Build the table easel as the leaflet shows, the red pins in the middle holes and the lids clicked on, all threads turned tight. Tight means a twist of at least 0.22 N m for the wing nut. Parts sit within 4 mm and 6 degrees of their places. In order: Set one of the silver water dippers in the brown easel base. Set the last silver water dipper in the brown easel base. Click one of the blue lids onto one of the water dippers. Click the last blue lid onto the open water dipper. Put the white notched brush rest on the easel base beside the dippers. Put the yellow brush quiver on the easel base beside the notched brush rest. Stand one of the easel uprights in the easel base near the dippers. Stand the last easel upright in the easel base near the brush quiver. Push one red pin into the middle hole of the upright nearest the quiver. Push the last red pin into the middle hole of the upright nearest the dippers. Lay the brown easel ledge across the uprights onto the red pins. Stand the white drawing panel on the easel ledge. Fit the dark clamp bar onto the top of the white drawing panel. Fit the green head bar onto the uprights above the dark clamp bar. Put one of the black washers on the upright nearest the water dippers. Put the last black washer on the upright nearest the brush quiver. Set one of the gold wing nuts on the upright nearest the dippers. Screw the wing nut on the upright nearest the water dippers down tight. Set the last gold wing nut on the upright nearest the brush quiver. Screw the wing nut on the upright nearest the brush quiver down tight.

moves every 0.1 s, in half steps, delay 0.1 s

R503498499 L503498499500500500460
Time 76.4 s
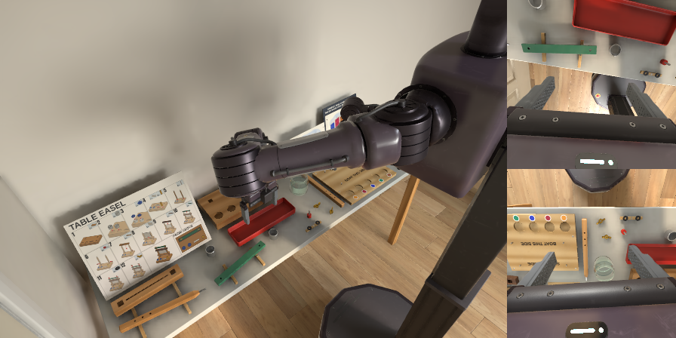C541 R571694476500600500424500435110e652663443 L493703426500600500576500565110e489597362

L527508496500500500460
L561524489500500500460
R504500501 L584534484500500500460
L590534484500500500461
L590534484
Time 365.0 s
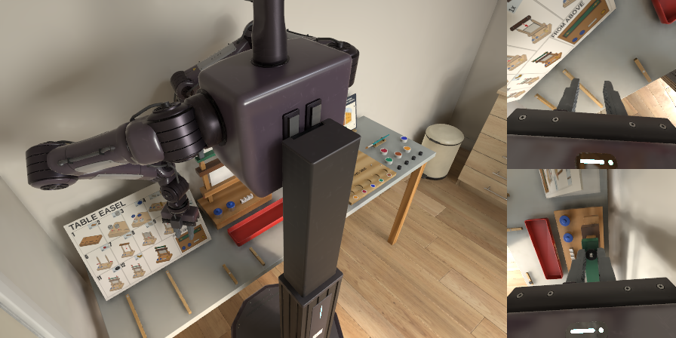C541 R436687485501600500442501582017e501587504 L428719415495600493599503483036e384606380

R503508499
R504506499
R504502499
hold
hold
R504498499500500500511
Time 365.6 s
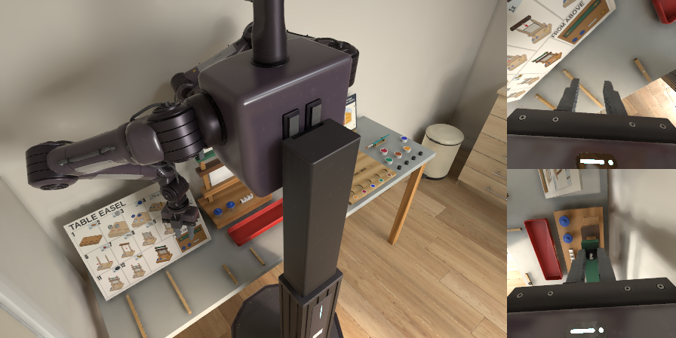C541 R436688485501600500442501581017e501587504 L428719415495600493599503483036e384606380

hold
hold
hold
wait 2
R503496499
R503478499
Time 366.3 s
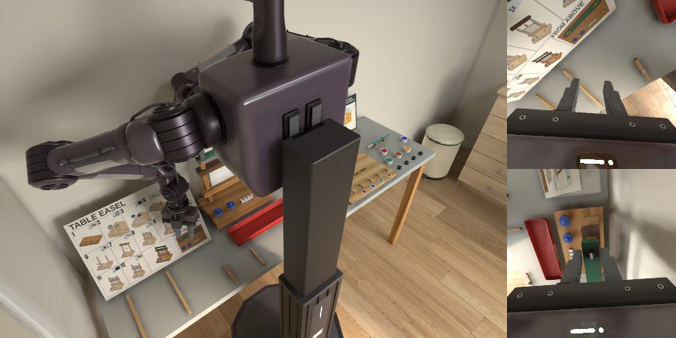C541 R436688485501600500442501581028e501587504 L428719415495600493599503483036e384606380

R503460499
R504452501
R504454499e501470498
R503470499e501474498
hold
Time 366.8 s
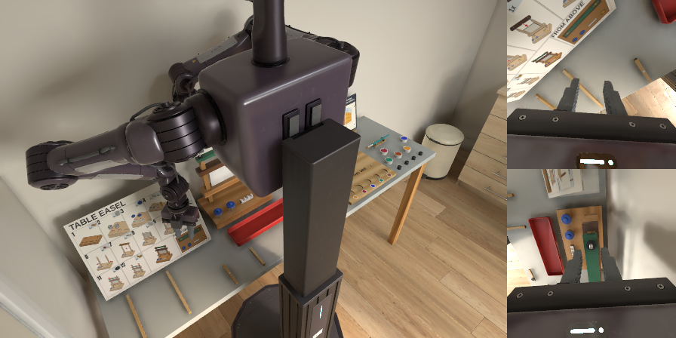C541 R436678485501600500442501581028e502580504 L428719415495600493599504483036e384606380

hold
hold
hold
hold
R529478502500516500504
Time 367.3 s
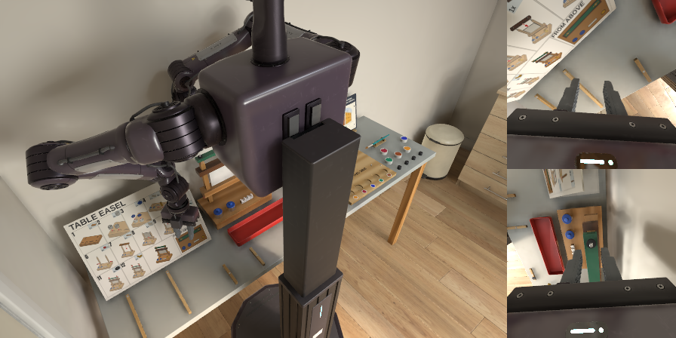C541 R436678485501600500442501581028e502580504 L428719415495600493599503483036e384606380

R556460502502532501500e540464524
R566478504501536503500e549474530
R566508504500536500500e543502528
R564528505498538499500
R560536504500536500500
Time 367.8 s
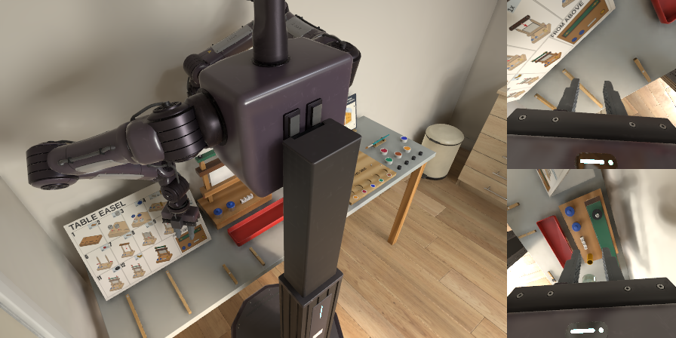C541 R451675486500600500468500595032e512576511 L428719415495600493599504483036e384606380

R560542504500536500500
R563544503500536500500
R564544503500536500500
R564544503500536500500
R564544503500538500500
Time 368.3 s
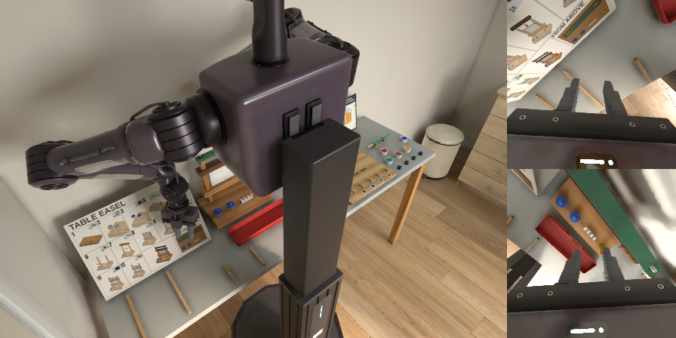C541 R467687487500600500503500600032e525584517 L428719415495600493599503483036e384606380

R562544504500538500500e550538513
R560544504500536500500e550542509
R562544504500536500500e549532506
R564544505500536500500
R563544503500536500500
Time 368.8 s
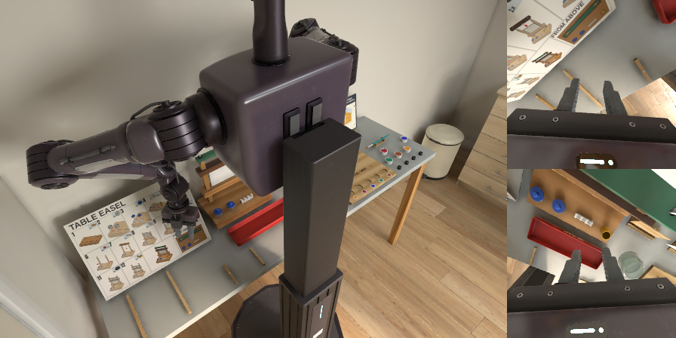C541 R485701489500600499542501591032e542595521 L428719415495600493599503483036e384606380

R563544503500536500500
R563544503500536500500
R563544503500536500500
R562544504500536500500
R562544504500536500500
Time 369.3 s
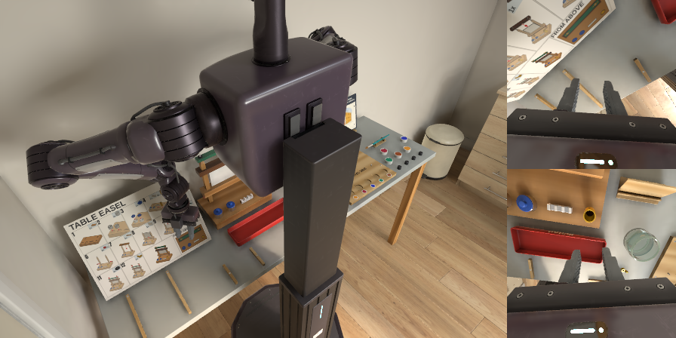C541 R501712490500600499568500573032e554601520 L428719415495600493599504483036e384606380

R558542503502534501500
R535524502502522501500
hold
hold
R499500497
